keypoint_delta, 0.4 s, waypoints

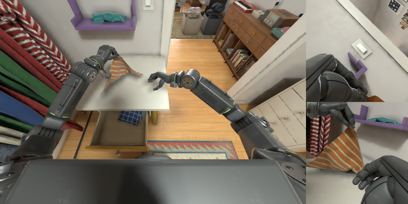R -3 419 378, -62 78 -8, -50 -31 81, 40, tips 12 13 105, 17 65 105, 3 66 105, -11 66 102, -23 68 92. L -194 327 506, 29 64 71, -24 77 -59, 0, tips 11 -35 106, 18 -41 105, 4 -42 107, -11 -38 103, -23 -40 92. Base. Head 0 57. Camera 1384, 0 84 54, 100 0 0

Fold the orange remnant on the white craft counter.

R500501500498498503502501496t500501500i500500500m500500500r500500500 L500454501t503482494i499508497m500507496r500499500l499500500
